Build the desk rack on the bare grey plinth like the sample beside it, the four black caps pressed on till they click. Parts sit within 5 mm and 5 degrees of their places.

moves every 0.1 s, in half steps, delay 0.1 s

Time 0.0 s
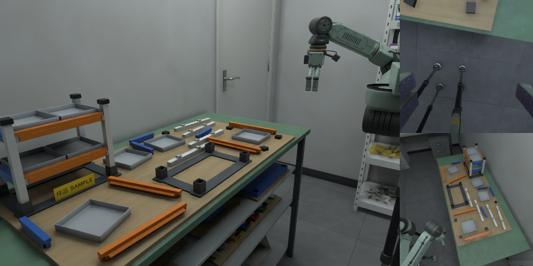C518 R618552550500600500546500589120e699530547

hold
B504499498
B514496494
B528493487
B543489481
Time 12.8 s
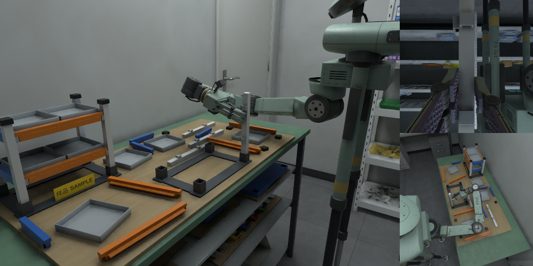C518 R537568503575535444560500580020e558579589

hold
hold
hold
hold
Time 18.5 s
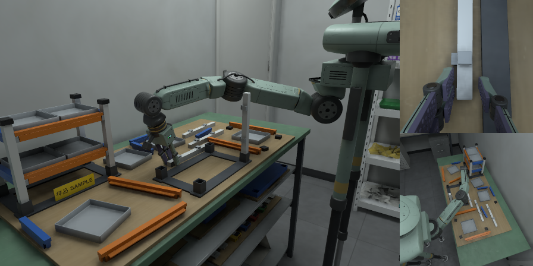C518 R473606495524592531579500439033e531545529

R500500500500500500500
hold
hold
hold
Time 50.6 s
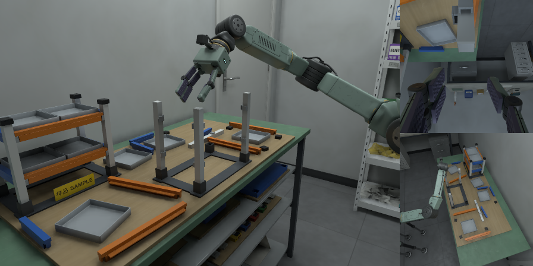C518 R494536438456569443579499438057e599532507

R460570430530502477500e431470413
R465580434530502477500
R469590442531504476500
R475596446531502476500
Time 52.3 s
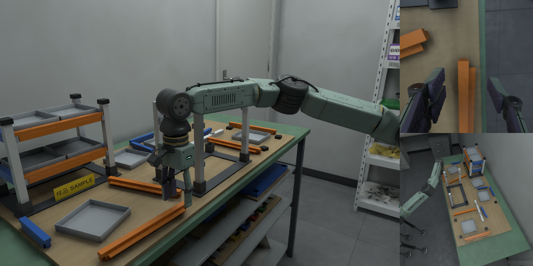C518 R485598416500600500576500435057e564540459

R488500486500500500483
R474504471
R465512456
R464520458
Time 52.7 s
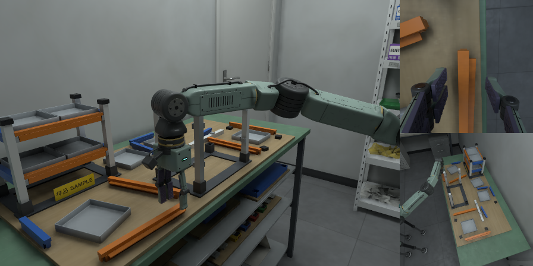C518 R482598412500600500576499435048e563542455

R472528467
R484534481
R495534494
R498528499e499504504
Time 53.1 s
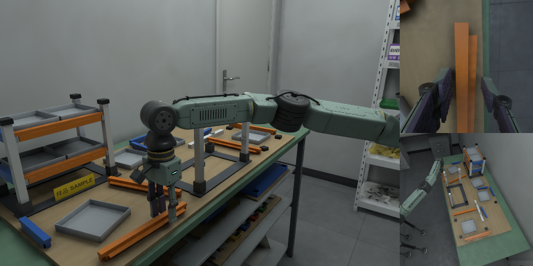C518 R477604406501600500576499435040e560548442

R500516500
hold
hold
R499500502500500500477
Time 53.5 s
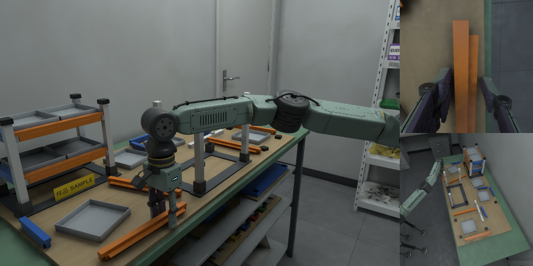C518 R477607406500600500576500435040e560549442

hold
hold
hold
hold
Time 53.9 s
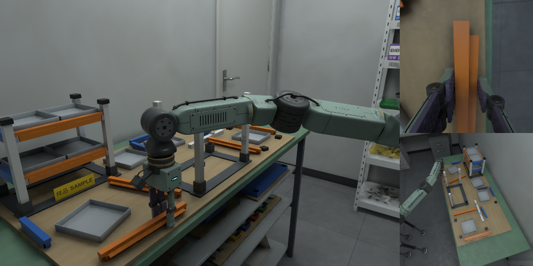C518 R477607407500600500576500435027e560549442

hold
hold
hold
R500478500
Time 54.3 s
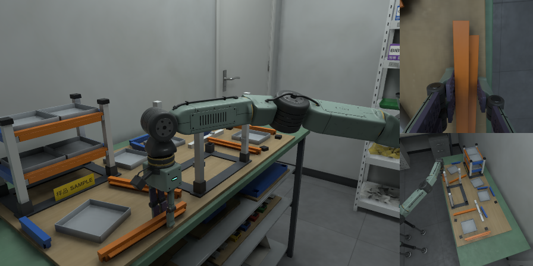C518 R477607407500600500576500435026e560549442

R500458500500498500500
R503452500500492500500
R506462502500484500500
R509472504500474500500
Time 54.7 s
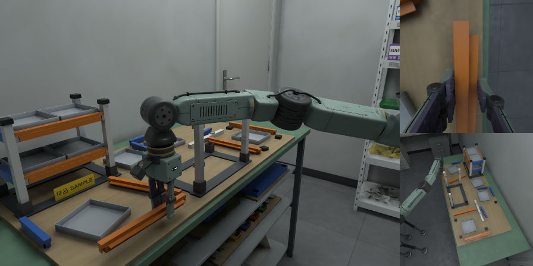C518 R477600407500600500578500438026e560547441

R514476508500468500500
R516478509500462500500
R516478509500460500500
R516480509500460500500
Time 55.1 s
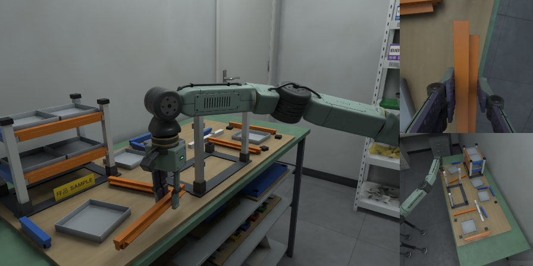C518 R480595408500600500591500458026e561543446

R517480508498460499500e511480526
R517480508498462499500
R517478508500460500500
R518480509500460500500
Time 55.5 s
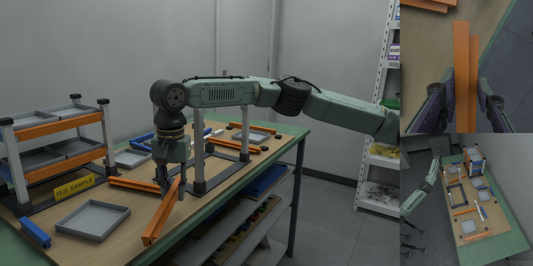C518 R484590410500600500599500489026e563539452

R517480510500462500500
R517480510498460499500
R518480509498460499500
R520482507500462500500e510484523
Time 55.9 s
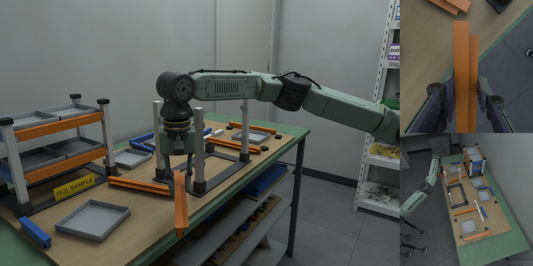C518 R488586412500600500598500518026e565537457

R520482510500462500500e512482521
R520482510500460500500
R520482510498462499500
R521480508498460499500
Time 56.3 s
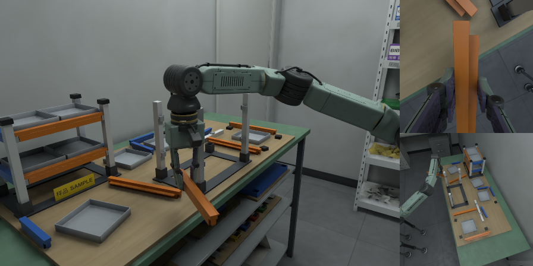C518 R491583414500600500591500541026e567534461

R522480511500460500500
R522482511500462500500
R524484511501462498500e513486522
R524484511501462498500
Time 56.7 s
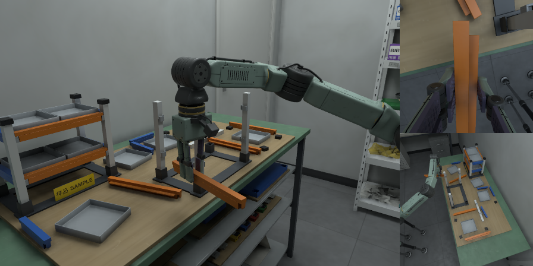C518 R496579416500600500576500565026e569533466

R526482512500460500500
R528484513498460499500
R528484513498460499500
R529486514500460500500
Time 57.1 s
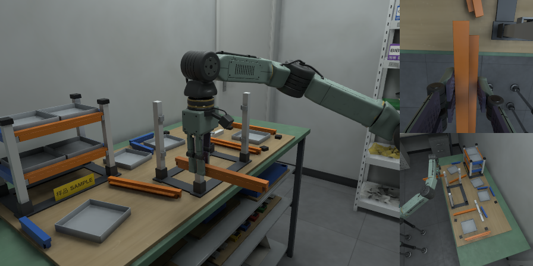C518 R501576418500600500555500584026e572531472

R531486516500462500500e517492528
R531486518501460498500e520490527
R531486518500460497500e518492526
R531488518498462499500
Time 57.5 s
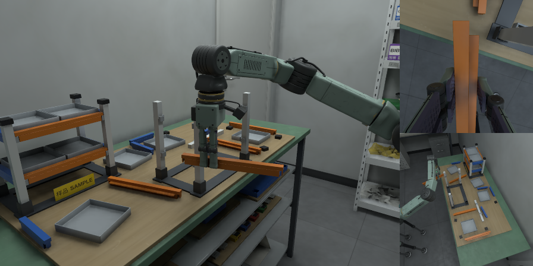C518 R507573422499600500529500596026e575529478

R532490521500462500500
R531492526500460500500
R530492527501460498500
R529492532500460497500
